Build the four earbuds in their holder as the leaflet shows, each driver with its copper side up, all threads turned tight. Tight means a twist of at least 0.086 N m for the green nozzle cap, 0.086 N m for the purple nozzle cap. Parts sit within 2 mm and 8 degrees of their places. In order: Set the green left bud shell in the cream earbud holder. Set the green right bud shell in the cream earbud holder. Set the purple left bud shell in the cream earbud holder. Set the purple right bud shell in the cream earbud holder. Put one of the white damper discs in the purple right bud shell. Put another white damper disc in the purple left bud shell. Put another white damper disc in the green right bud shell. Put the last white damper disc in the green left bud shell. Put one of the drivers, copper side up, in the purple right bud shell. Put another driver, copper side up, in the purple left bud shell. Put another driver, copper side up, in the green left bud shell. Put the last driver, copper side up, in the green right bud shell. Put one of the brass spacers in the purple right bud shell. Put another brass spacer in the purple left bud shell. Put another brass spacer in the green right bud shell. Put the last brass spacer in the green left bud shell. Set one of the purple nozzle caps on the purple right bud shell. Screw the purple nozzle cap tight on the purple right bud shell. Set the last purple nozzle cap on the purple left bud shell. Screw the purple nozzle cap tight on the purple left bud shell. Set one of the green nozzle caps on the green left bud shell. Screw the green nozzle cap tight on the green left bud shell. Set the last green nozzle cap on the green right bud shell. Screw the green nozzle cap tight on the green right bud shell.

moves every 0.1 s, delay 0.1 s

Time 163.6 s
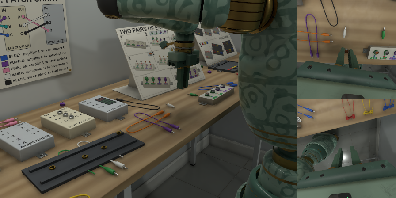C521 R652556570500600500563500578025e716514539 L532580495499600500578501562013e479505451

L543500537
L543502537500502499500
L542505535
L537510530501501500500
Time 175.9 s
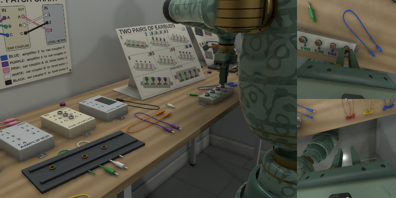C521 R652556570500600500563500578025e716514539 L579590539500600500563500578014e523513498

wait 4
L500501499
L500502499
L500503499
L500503500
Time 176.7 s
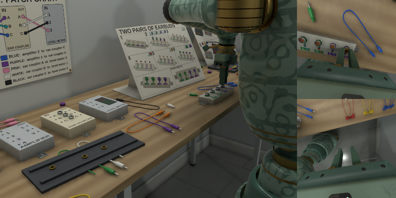C521 R652556570500600500563500578025e716514539 L579590539500600500563500578014e523514498

L500502500
hold
hold
hold
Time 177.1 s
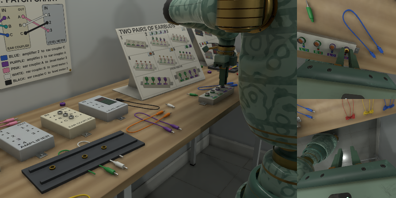C521 R652556570500600500563500578025e716514539 L579592539500600500563500578014e523514498

hold
hold
hold
L500497500
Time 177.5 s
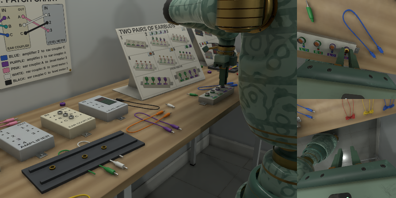C521 R652556570500600500563500578025e716514539 L579591539500600500563500578014e523514498

L500495500
L500496499
hold
hold
